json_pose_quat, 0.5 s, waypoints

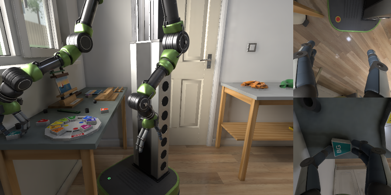R 575 -145 765, -5 4 -100, -79 61 7, 46, tips 0 -32 146, 12 31 146, -12 31 147. L 112 219 666, 0 0 -100, -100 5 0, 126, tips 0 75 145, 12 -74 147, -12 -74 147. Base. Camera 626 700 1089, -69 -68 -26, -70 71 -1
{"right": {"position": [0.575, -0.145, 0.765], "rotation": [0.015, 0.440, -0.898, -0.031], "gripper": 0.046, "thumb": [0.000, -0.032, 0.146], "index": [0.012, 0.031, 0.146], "middle": [-0.012, 0.031, 0.147]}, "left": {"position": [0.112, 0.219, 0.666], "rotation": [0.000, 0.688, -0.726, 0.001], "gripper": 0.126, "thumb": [0.000, 0.075, 0.145], "index": [0.012, -0.074, 0.147], "middle": [-0.012, -0.074, 0.147]}, "base": [0.000, 0.000, 0.000]}

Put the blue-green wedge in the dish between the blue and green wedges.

{"right": {"position": [0.575, -0.145, 0.775], "rotation": [0.014, 0.435, -0.900, -0.031], "gripper": 0.027, "thumb": [0.000, -0.022, 0.144], "index": [0.012, 0.024, 0.146], "middle": [-0.012, 0.024, 0.146]}, "left": {"position": [0.111, 0.219, 0.666], "rotation": [-0.004, 0.691, -0.723, 0.001]}}
